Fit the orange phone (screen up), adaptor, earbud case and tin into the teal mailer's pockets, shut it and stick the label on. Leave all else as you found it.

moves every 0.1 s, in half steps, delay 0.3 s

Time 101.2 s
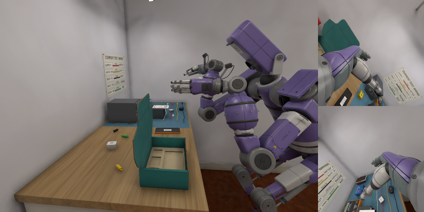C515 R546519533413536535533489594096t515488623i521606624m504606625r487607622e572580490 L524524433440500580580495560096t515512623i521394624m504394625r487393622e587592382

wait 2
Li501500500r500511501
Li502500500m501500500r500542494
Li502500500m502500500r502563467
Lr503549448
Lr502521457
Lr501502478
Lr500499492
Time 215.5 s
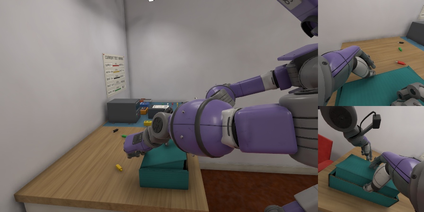C515 R512575380471594484405474517061t516511625i524584626m506589625r490541566e580543453 L478581379503584555599504490004t515463625i524445625m506444625r490460566e550523297

R507494510503498488500t500490500i500511500m499505500r500500503 L504456487489498495500t499532498i500484500m500484500
R510494524504498487500t500489499i500509499 L518464472477494492500t500527496i500483500m500483500
R512494530504498485500 L527476462472492490500t501509499i500483500m500483500e501450488
R512496532504498485500i500502500m500501500 L533484457468492487500t501502501i500483500m500483500e503454490
R509496534506500487500t500499500 L534488454468492487500i500487500m500487500e502458494
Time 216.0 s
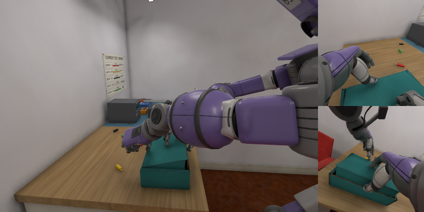C515 R514575381476596485404479516069t515506625i524589626m507591625r490540565e580541453 L478575378504586552600501490044t514489624i524430625m506430625r490460566e550519296

R509498534506498487500 L534490454466492486500t501500501
R511498534506498485500 L536490454466492486500
R509498534505498483500 L535490458466492486500
R498490529505500476500m499497500e493472502 L532494459468494487500
R488482521504500472500m499496501e480466488 L529498465472494488500
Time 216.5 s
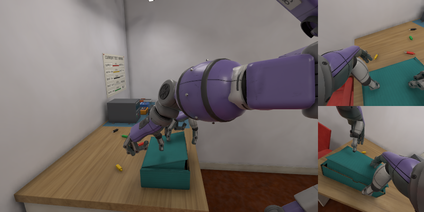C515 R517573390489599490401490514081t515499624i524594625m507596625r490541566e582537459 L486570366510596527599489500078t515500624i524407625m506407625r490460566e551508293

R476478518504502472500e474468480 L519514476482496491500
R469480522505506476500m500500501 L510528488491498495500
R459492528503514482500m500501500 L503526497
R451502534503520490500
R450508538502522494500
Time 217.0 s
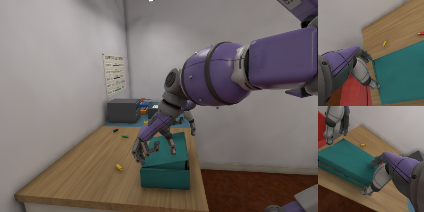C515 R517570397510599494401510513080t515499624i524594625m506593626r490541566e580530458 L495570355519598504598480510079t515500624i524406625m506406625r490460566e552502294

R450510536501522496500
R463516527503516497500
R477522516502510499500
R490516507
R497506503
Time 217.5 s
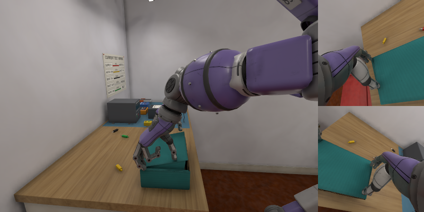C515 R505570406519598493407521530080t515499624i524594625m506594626r490541566e574528452 L495573355520598502597480510079t515500624i524406625m506406625r490460566e551503295

hold
hold
hold
R500506500500498500500 L504506501500498500500
R500510500500496500500 L506510500499496498500
R500512500 L504514499499496498500
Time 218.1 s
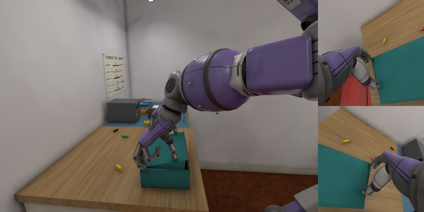C515 R501573408520598493408521534080t515499624i524594625m506594626r490541566e574529450 L495573355520598502597480510079t515500624i524406625m506406625r490460566e551503295

R502516501 L502516501
R500518500 L502518501
R500524500499500498500 L502524501501500498500
R499530502t500502501 L500530500500500494500i500499500
R501536502e499506498 L500536500t500500501
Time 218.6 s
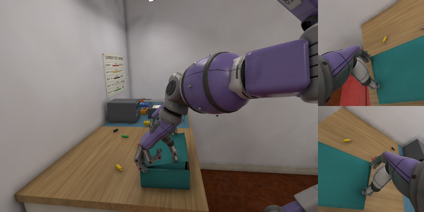C515 R501575408519598493408520532081t515498624i524594625m506594626r490541566e574530451 L496575355520598503597480512079t515500624i524407625m506406625r490460566e551504295

R502538501 L502538499498500493500
R504538501502500494500t500504500 L505538497497502495500
R504540501504500499500t501502500i501501500 L505540497496500501500i501496501
R506540502505500504500t501507501i501498501m500497500r500500499 L507540498496500505500t500500499e501502498
R508540500506500510500t501513502i500496501m500494500r500500497 L509542498495500509500i502494500
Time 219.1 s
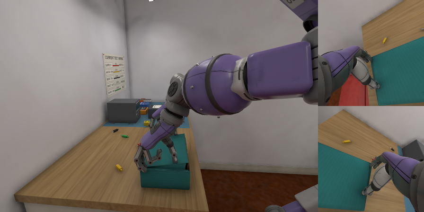C515 R501575408516599493407517532080t514498625i523593625m506594626r490541566e574530451 L495575355517598503598483512079t515501625i523408625m506406625r490460566e551505295

R511542499508498515500t501511501i500498500m500496499 L513542498496502515500t501496501i501499499m500502500
R511542499509500519500t501502500i500504499m500503499r500500501 L513542498495502519500t501489502i500506500m500505500r500500497
R506536502507500512500m500505500 L505536497496500513500t500499500i500504500m500499500r500499500
R503532503505500505500t500495499 L502530499496500505500i500505501r500500501
R501528502504500501500 L502526499498500501500i500506501m500497500
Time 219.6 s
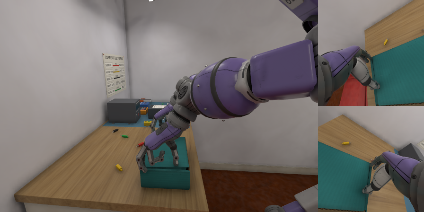C515 R502577407504600498405504532072t515504625i523593625m506589625r490541563e576532453 L496577355504600502599496512081t515500624i524402625m506407625r490460566e551504294

hold
Lt501500500i500505501
Rt499499501i501501501 Lt501500501
Li499506501
hold
Lt501500500i499506501
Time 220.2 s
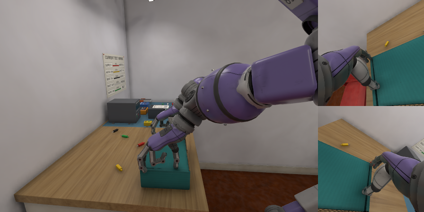C515 R502578407497600500405497532079t515500624i523594625m506594625r490541566e578534455 L496578355497600501599503512081t515501624i524404625m506406625r490460566e551504293

R501524502t499494499i501506499m500504500 L505524497t501503500i499503501m500496500
R501510502t499487498i501511499m500510500 L505514497t501510499i499500502m500491500
R501494502t499483496i501513498m500511500 L503502497t501515497i499494500m500489500
R499490504t500489497i500513496e504514499 L501500498t501513496i499493499
Rt501497500i500505498e507538490 Lt500504499i499492498
Rt500502501i499500500e507554481 Lt499499501i500494498
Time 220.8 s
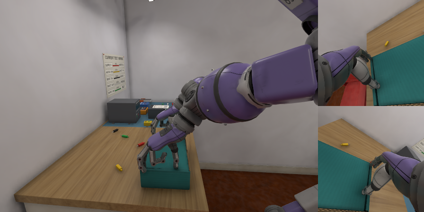C515 R502578408497600501405497532089t515495624i524598626m506599625r490541566e578533455 L496578355497600501599503512087t515504625i524403626m506401625r490460566e552504293

R500500500t500503501i500498501e508556477 L500500500
Re510558474 Li501500500
Re509556469
Re510554465
R500500500t500504502i500498501m500499500e510550463 L500498500
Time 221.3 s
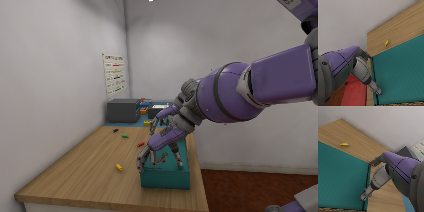C515 R502577408498600501405498532096t515487623i524607624m506606625r490541566e580543452 L497578355498600500599502512096t515513623i523395624m506394625r490460566e552504293

R502480513501500502500t500509502i500493501m500493500e507526483 L499486496
R505454533501500504500t500514501i500489501m500488500 L499468489
R512450566503498511500t500512500i500487500m500488500 L498458485
R521466595506496523500t500510500i500489500m500488500 L499460483e511472484
R525484611507496527500t500510500i500488500m500488500 L499476487e506480493
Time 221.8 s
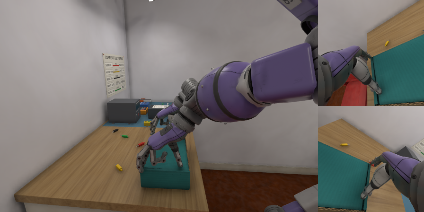C515 R502575409497600501405497532096t515492624i524603625m506604625r490541566e582555445 L496577354498600500599502512096t515513623i524395625m506394625r490460566e552503292

R527490618506496529500t500513500i500488500m500488500 L499490496e502492499
R527490618506494529500t500511500i500488500m500488500
R528490620508494529500t500510500i500488500m500488500e614480576
R527488616508494531500t500509500i500488500m500488500e612468565
R525492615508496531500t500509500i500494500m500495500e609462556
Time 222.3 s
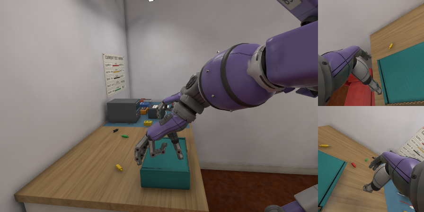C515 R507566434478597505407477529056t515511625i524582625m506583625r490541566e598555463 L496569351497600500599503512096t515513623i524395625m506394625r490460566e554498289

R525494615506496529500t500503500i500496500m500495500
R526490620506494531500t500501500i500499500m500499500
R526490620508494531500t500505499i499496499m500496499
R525492617508494531500t500502500i500499500m500499500
R525492617508494531500t500505499i500498500m500498500
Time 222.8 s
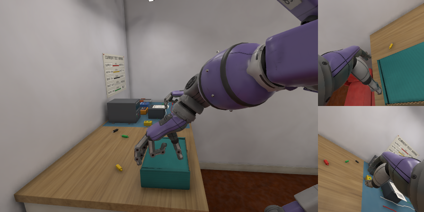C515 R512563462454588510415453522029t515525625i524568626m506569626r490541566e627546481 L496569351498600500599502512096t515513623i524395625m506394625r490460566e554498289

R526494622508496531500t500499500i500501500m500500501
R524494619508496529500t500499500i500501500m501500500
R525494617508496529500m500501500
R525494617506496531500
R522496612506496529500
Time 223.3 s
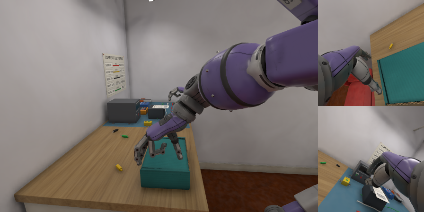C515 R519560498428569512433427513022t515529624i524565625m506566626r490541566e643541483 L496569351498600500599502512096t515513623i524395625m506394625r490460566e554498289

R514496575505496520500
R506498529
hold
R500500500
hold
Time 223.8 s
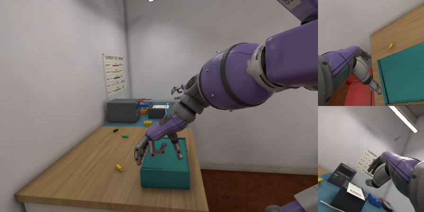C515 R524557526413548512452413506024t515527624i524566625m506567626r490541566e638546482 L496569351498600500599502512096t515513623i524395625m506394625r490460566e554498289

hold
hold
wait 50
R494528500
R490554499499502502500
R487570501
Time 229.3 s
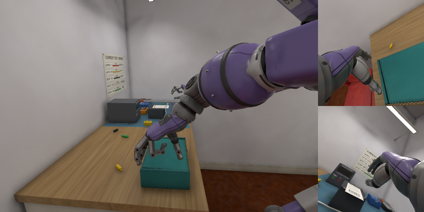C515 R524557526413548512452412506024t515527624i524566625m506567626r490541566e638546482 L496569351498600500599502512096t515513623i524395625m506394625r490460566e554498289

R487572502
R480562503
R477548502499502502500
R470530502
R465516505t500503500i500497500m500497500
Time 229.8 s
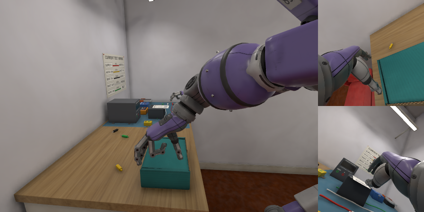C515 R522570527413547512453412506025t515527624i524566625m506567626r490541566e630553477 L496569351498600500599502512096t515513623i524395625m506394625r490460566e554498289

R469506506t500505500i500495500m500494500
R474502503501500498500t500505500i500495500
R487500502t500504500i500495500m500494500
Rt500504500i500495500m500494500
R499500502t500504500i500495500m500494500
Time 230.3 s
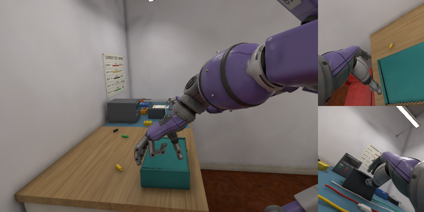C515 R514578527412546513454411507019t515530624i524564625m506564626r490541566e615554473 L496569351498600500599502512096t515513623i524395625m506394625r490460566e554498289

Rt500504500i500495500m500494500
Rt500504500i500495500m500494500
Rt500504500i500494500m500499499
Rt500501500i500497500m500498499
Rt501517494i498492496m499490495r500500499
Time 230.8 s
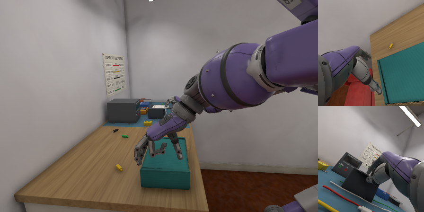C515 R512578528413547513454412507006t515535624i524557626m506556626r490541566e612553472 L496569351498600500599502512096t515513623i524395625m506394625r490460566e554498289

Rt504532484i495484492m498482491r500500497
Rt506542474i494478488m498477486
Rt506538476i495478488m497477485r500500497
Rm497477485r500500497
Rt506536478
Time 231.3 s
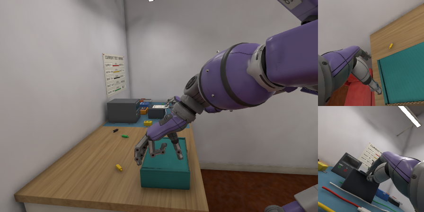C515 R512577528412546513454411507000t515540624i523553626m507554626r490541564e612553472 L496569351498600500599502512096t515513623i524395625m506394625r490460566e554498289

Rm497477485r500501497
hold
hold
Rr500501497
hold
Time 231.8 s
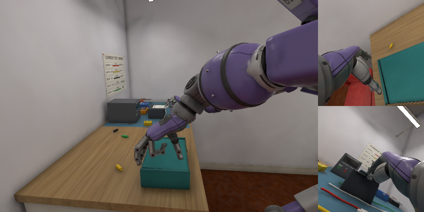C515 R512577528412546513455411507000t516542623i523552625m506553626r490541560e612553472 L496569351498600500599502512096t515513623i524395625m506394625r490460566e554498289

hold
hold
R506506500
R513500498
R520492497
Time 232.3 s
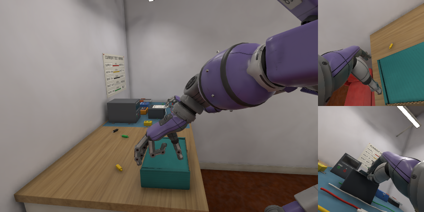C515 R512577528412546513455411507000t516542623i524552625m507553626r490543556e612553472 L496569351498600500599502512096t515513623i524395625m506394625r490460566e554498289

R521486498
R520482497
R520478497
R521468498
R521458498
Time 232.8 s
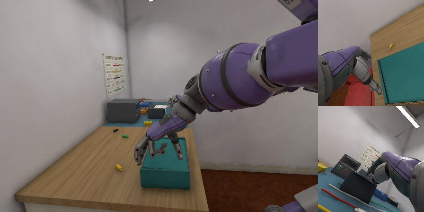C515 R515575527413547513454412507000t516543623i524552625m507552625r490543556e619554474 L496569351498600500599502512096t515513623i524395625m506394625r490460566e554498289

R518448495
R511436497t504535478r500501500
R505434497
R501440498
R500460500
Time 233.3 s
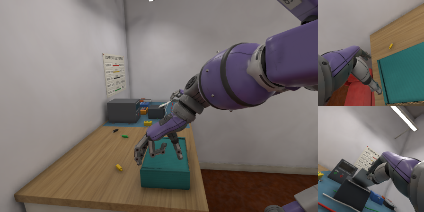C515 R520564527413547513453412507000t516543623i524552625m507551625r490543556e631551478 L496569351498600500599502512096t515513623i524395625m506394625r490460566e554498289

hold
R500498500
hold
hold
hold
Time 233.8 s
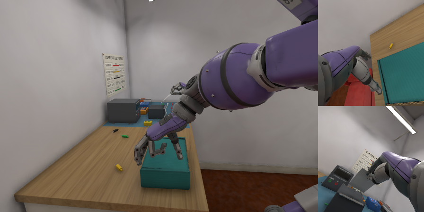C515 R521553526413547513453412507000t516543623i524552625m507551625r490543556e635545482 L496569351498600500599502512096t515513623i524395625m506394625r490460566e554498289

hold
hold
hold
R502498501
hold
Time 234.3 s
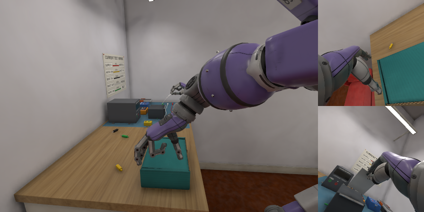C515 R521553526413547513454412507000t516543623i524552625m507551625r490543556e635545482 L496569351498600500599502512096t515513623i524395625m506394625r490460566e554498289

R500500500
hold
hold
hold
hold
Rt504534479
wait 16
Rt503534480
hold
hold
hold
hold
hold
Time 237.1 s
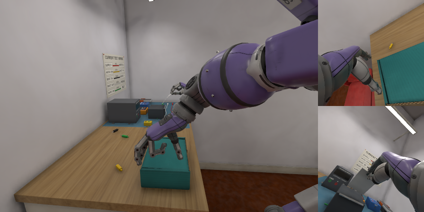C515 R521553526413547513454412507000t516543623i524552625m506551625r490543556e636545482 L496569351498600500599502512096t515513623i524395625m506394625r490460566e554498289

hold
hold
hold
hold
hold
hold
hold
hold
hold
hold
hold
hold
hold
hold
hold
hold
hold
Rt502533480m498480486
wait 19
Rt502533481i494479488m499480487
hold
hold
hold
R482474484499500504500 L497496503499512498500t500492502i500504501m500503500
R462448466496502505500 L491492508499526496500t500490502i500505501m500505500
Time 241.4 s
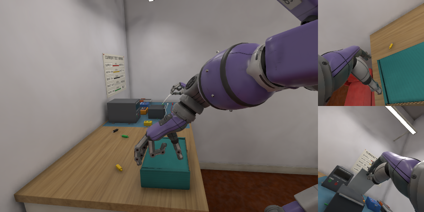C515 R521553526413547513454412507000t515543623i524551625m506551625r490543556e636545482 L496569351498600500599502512096t515513623i524395625m506394625r490460566e554498289

R449428452496502505500 L490490507500532494500m500505500
R449424446496502505500 L490492507500534494500t500495500i500499499m500505500
R453418439496502507500 L488490511500536494500t500497499i500497498m500505500
R458418434495502505500 L488490511500536494500t500497500i500496498m500505500
R466418430495500503500 L489490509500532494500t500495500i501491498m500505500
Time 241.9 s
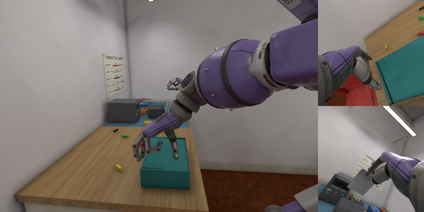C515 R513541519411544513457410509000t515542623i524551625m506551625r490543556e633544482 L495567353501600499600499494086t515503625i523404627m506399625r490460566e554498288

R471416425497498503500 L491492508500528494500t500494500m500505500
R480420424497498503500 L495496505499518496500m500505500
R487422421 L498498501t500496500m500505500
R495424415498498499500 Lt500495500i500498499m500505500
R502426413e487464509 Lm500505500
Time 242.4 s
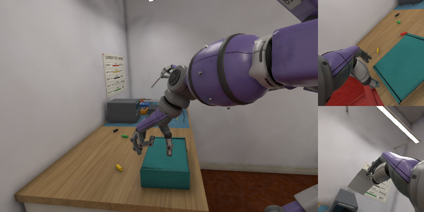C515 R503522503410542512460409513000t515542623i524551625m506551625r490543556e628541483 L492565355506600498594493467079t515497624i524400626m506407625r490460566e554499287

R511430412501496496500e491460510 Lt500496500m500505500
R517434411503496497500e488470505 Lt500496500m500505500
R526438408505496495500 Lt500496500m500505500
R532446409505496495500 Lt500497500m500505500
R540452410508498494500 Lt500497500m500505500
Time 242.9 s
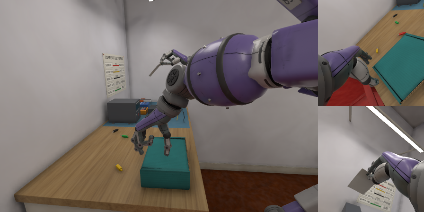C515 R503500478410543510458410513000t515542623i524551625m506551625r490543556e624533484 L492565355507600497593493465067t515490624i524401626m506415625r490460566e554500287

R538466411509498492500 Lt500497500m500505500
R506514429506498493500 Lm500505500
R467562447504498495500 Lt500497500m500505500
R449590454502500494500e458552473 Lm500505500
R452594449e459556468 Lt500497500m500505500
